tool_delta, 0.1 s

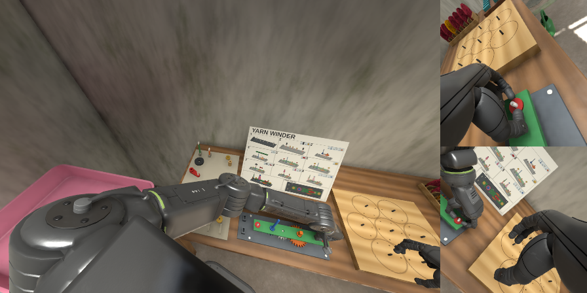R 491 489 44, 0 100 0, 8 0 100, 48, tips 13 9 105, 20 70 105, 6 70 105, -9 34 55, -18 33 50. L 394 654 136, -4 100 -5, -100 -4 1, 9, tips 14 -23 91, 15 -53 91, 5 -37 56, -9 -34 51, -18 -34 46. Base. Camera 700, 0 72 70, 100 0 0

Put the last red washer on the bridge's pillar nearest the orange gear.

R500500500500500500500t500500500i500499500m500499500r500500500l500500500 L500500501500500500491t500498499i501504499m500500500r500500500l500500499 B500500500
